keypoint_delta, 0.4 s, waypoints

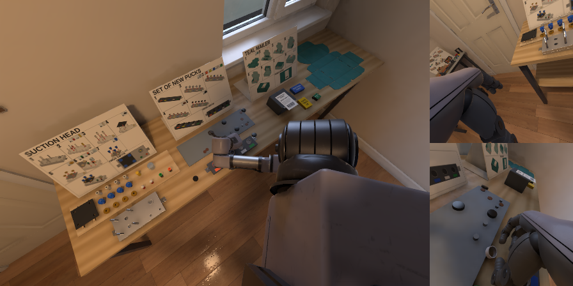R 79 842 417, -11 98 15, 82 1 57, 13, tips 15 27 108, 23 66 109, 5 44 74, -11 40 66, -27 38 59. L -233 678 -322, 0 100 0, 97 0 -25, 96, tips 15 12 123, 26 -105 124, 5 -106 125, -16 -106 122, -40 -102 103. Base. Camera 865, 0 89 45, 100 0 0

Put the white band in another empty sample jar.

R500501513501501496498504483t500500500i500500500m500500499r500500500l500500500 L500500500t500500500 B500500500
